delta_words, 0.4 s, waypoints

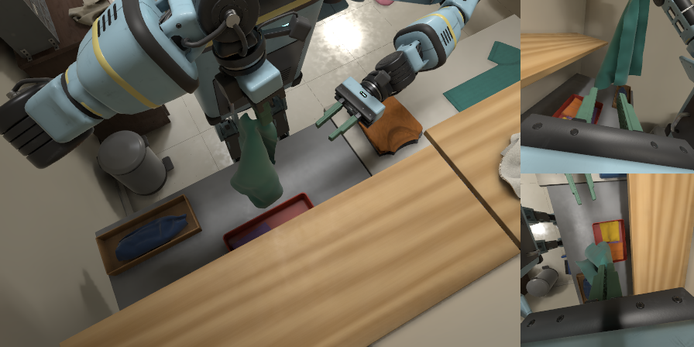R -21 463 291, 17 98 -13, 53 -21 -82, 2. L 116 655 370, -78 16 -61, -62 0 79, 34. Base. Camera 1045, -5 93 37, 100 6 0

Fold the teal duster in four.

R away 1 ccw 9 open 1 L left 13 down 14 near 4 tipnear 2 cw 2 tipleft 4 B500500500
